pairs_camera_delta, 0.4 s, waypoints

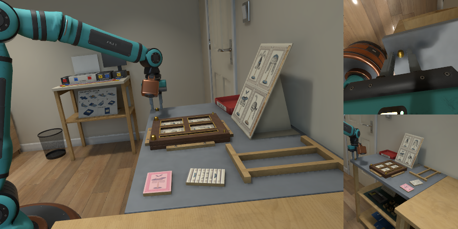R -70 -35 1110, 11 95 28, 99 -11 -1, 30. Camera 293, -11 -95 -28

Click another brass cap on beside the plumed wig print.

position x=+0 y=+5 z=+1 grip=-23
